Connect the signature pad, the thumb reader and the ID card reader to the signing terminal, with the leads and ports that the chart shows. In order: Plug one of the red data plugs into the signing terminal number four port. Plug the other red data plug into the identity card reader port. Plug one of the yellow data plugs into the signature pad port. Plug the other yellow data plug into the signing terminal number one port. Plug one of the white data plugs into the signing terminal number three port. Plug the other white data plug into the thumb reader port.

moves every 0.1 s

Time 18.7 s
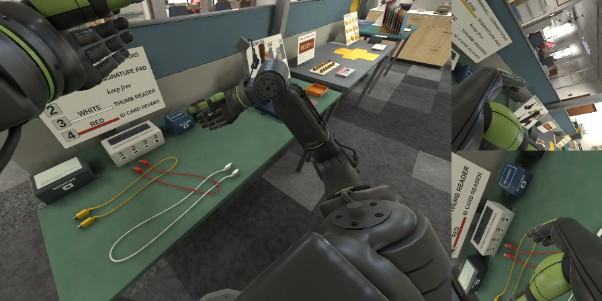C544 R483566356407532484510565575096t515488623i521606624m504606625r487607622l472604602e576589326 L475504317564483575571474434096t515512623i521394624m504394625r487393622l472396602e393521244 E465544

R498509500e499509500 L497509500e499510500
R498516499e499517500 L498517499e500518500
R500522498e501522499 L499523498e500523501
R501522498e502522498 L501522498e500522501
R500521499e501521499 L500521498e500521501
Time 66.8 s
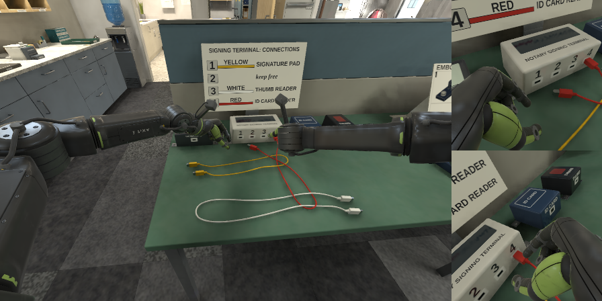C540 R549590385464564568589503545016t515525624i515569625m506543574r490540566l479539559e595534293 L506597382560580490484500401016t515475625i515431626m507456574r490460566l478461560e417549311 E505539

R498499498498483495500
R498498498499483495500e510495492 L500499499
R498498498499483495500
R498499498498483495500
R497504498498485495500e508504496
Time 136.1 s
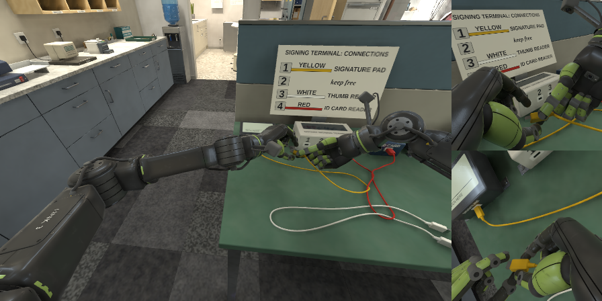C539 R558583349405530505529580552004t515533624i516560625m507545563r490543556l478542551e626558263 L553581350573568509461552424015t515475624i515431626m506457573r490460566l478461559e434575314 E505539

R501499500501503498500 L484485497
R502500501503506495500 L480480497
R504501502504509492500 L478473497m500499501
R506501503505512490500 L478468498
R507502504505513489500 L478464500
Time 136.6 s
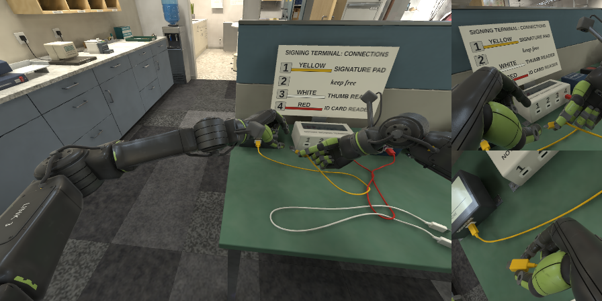C539 R561584351412541522547572551004t515533624i516560625m507545563r490543556l478542551e628556261 L542568350573568509461552424016t515474624i515431626m506456574r490460566l478461559e424566314 E505539

R507502504505513489500 L478461500
R506502504505513489500 L478459500
R506502504506513489500 L478461500
R505503503506513489500 L482468500
R505503503505514489500 L487476500
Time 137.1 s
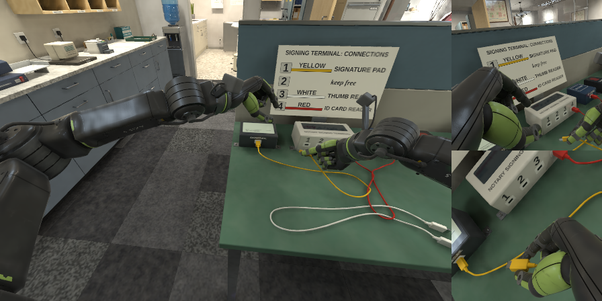C539 R565587354430554546571556543004t515533624i516560625m507545563r490543556l478542551e628555261 L532549350573568509461552424016t515474624i515431626m506456574r490460566l478461559e415550311 E505539

R506502504505514489500 L493487500
R506502505506513489500
R505503505506513489500e492498514
R504503504505513489500e491498516
R505502504505513489500e488498518
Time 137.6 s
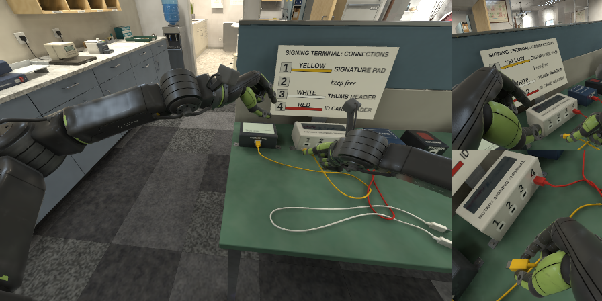C539 R570589358456561567590536527004t515533624i516560625m507545563r490543556l478542551e624554268 L531547351573568509461552424016t515474624i515431626m506456574r490460566l478461559e414548310 E505539

R505503504505513489500e488502519
R505503504506513489500e486503520
R505504504506514489500
R505505504505514489500
R504504504505513489500t503514496i502487496
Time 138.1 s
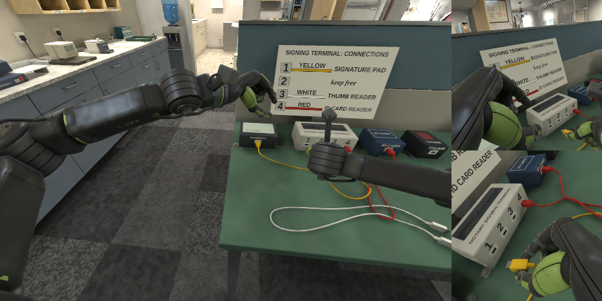C539 R575592361488559580599514505004t515533624i516560625m507545563r490543556l478542551e617555278 L531547351573568509460552424016t515474624i515431626m506456574r490460566l478461559e414548310 E505539

R504504505505513489500e479500522
R505504506505513489500e478496522
R504505508505511491500e478493519
R503507510504508493500e479493517
R503509514502505495500e480494515
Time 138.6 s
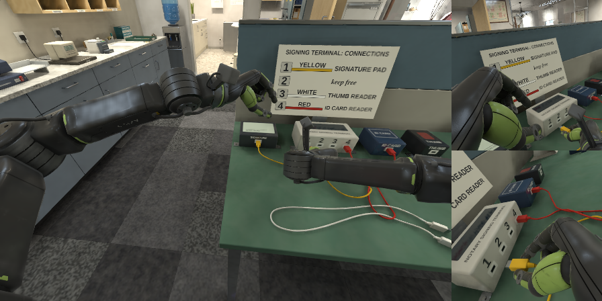C539 R578596367513553584599498486004t516533624i515560626m507545563r490543556l478542551e606553289 L531547350573568509461552424016t515474624i515431626m506456574r490460566l478461559e414548310 E505539

R503511517500503498500e483495512
R502510515499501500500e487498509
R501507511499500500500e491499506
R501503505e494499504
hold
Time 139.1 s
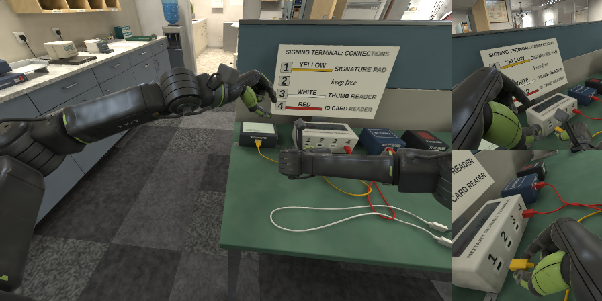C540 R579600373515553583599497484004t516533624i515560626m507545563r490543556l478542551e600551293 L531547350573568509461552424016t515474624i515431626m506456574r490460566l478461559e414548310 E505539

hold
R499499499t500514496
hold
R500503503499501497500
R500506506499503495500e486499508
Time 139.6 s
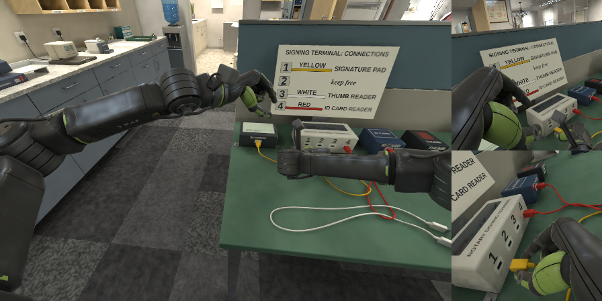C539 R580602374518554583598494483004t514533624i515560626m507545563r490543556l478542551e599552294 L531547350573568509461552424016t515474624i515431626m506456574r490460566l478461559e414548310 E505539

R500504507499502496500e486497508
R500500506e491497505
R501499503e496497502
hold
hold
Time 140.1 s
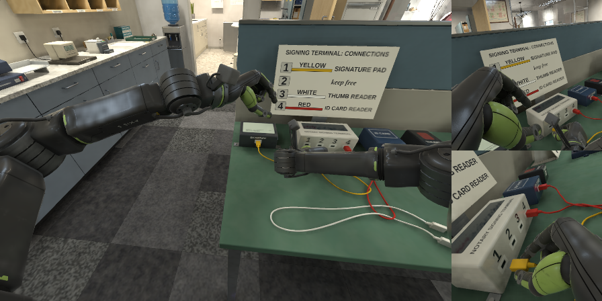C539 R580603376520554582598492482004t514533624i515560626m507545563r490543556l478542551e595550296 L531547350573568509461552424016t515474624i515431626m506456574r490460566l478461559e414548310 E505539

hold
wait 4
R501498501501503503500
R502498503502505506500
R501498504501504505500
R500498503
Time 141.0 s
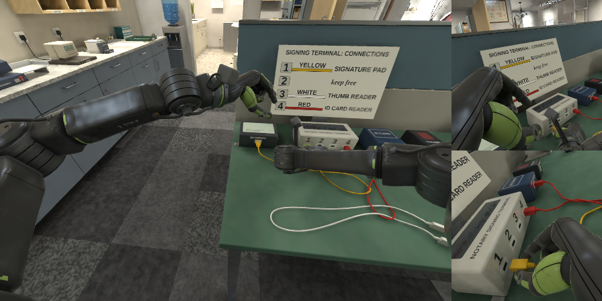C539 R581602378521554582597498477004t514533624i515560626m507545563r490543556l478542551e594551296 L531547350573568509461552424016t515474624i515431626m506456574r490460566l478461559e414548310 E505539

R499498503500501501500
R499499503501501502500
R500499503501501502500t503514496
R500498503500501501500
R500498503
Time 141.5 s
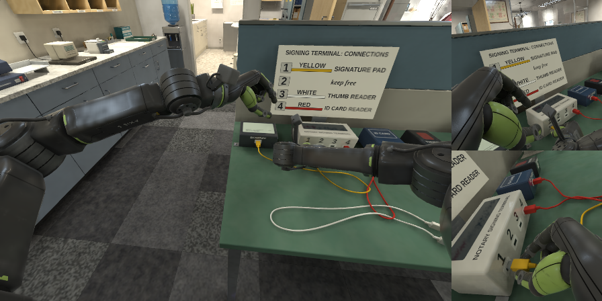C539 R580602379521554581597500475004t514534624i515560626m507545563r490543556l478542551e593551297 L531547351573568509461552424016t515474624i515431626m506456574r490460566l478461559e414548311 E505539

hold
R501499502501500500500
hold
hold
hold
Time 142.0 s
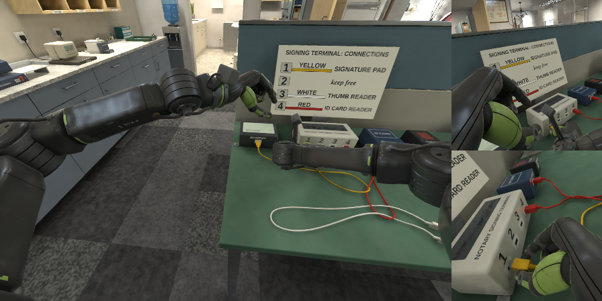C539 R580602380521554581597500474004t513534624i515560626m507545563r490543556l478542551e593551297 L531547351573568509461552424016t515474624i515431626m506456574r490460566l478461559e414548310 E505539

R500499498
R500499496t503512496i502488496
R500499494t502511497i502489497
R500498493t501510497i502490497
R500498492i501491497
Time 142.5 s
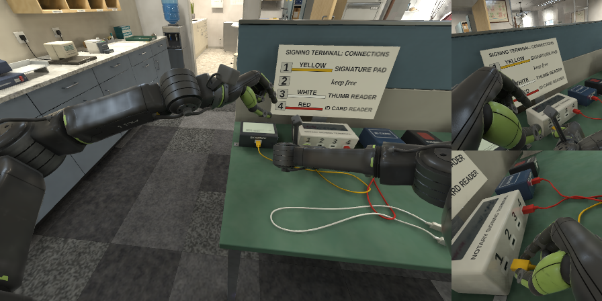C540 R580602377521554582597500475002t515535624i516559626m507545563r490543556l478542551e594551296 L531547350573568509460552424016t515474624i515431626m506456574r490460566l478461559e414548310 E505539

R499498493t501508498
Ri501492497
R500499498m500500501
Ri501493498
R500499499t500508498r500500501
